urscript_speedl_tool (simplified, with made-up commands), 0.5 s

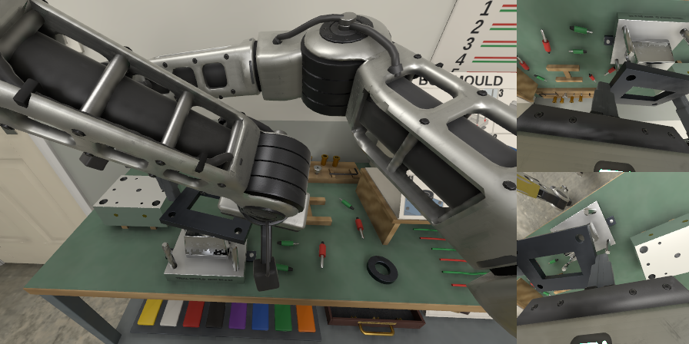R -169 284 312, 10 99 -2, -96 10 26, 0. L 4 287 257, -4 84 54, -97 -15 17, 0. Base. Head -21 36. Camera 444, 0 59 80, 100 0 0

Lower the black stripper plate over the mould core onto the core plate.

right: speedl(in_tool([0.066, 0.036, 0.048, -0.01, -0.06, -0.41]), a=5)
right: rq_move(255)
left: speedl(in_tool([0.024, 0.025, 0.053, -0.21, 0.08, -0.35]), a=5)
left: rq_move(255)
set_base([0.000, 0.000, 0.000])
set_head([0.00, 0.00])
